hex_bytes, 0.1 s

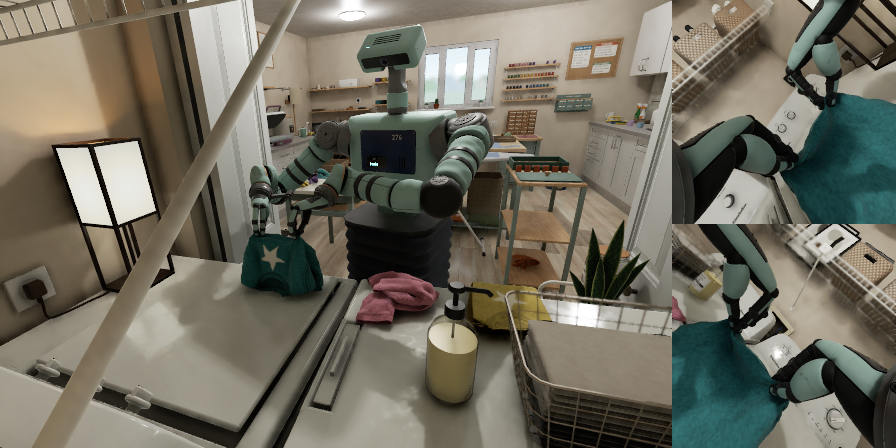R -212 309 789, -2 87 -49, 5 -49 -87, 0, tips 13 33 105, 17 45 106, 4 46 105. L -118 309 757, -29 87 -39, 63 48 61, 0, tips 10 -37 104, 18 -39 105, 3 -49 105. Base. Camera 470, -2 35 94, 100 6 0

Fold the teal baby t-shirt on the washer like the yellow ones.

7CF85386E828829803FFF8008008008008008008008008007C27A386D7D28057E8FFF800800800800800800800800800800800800
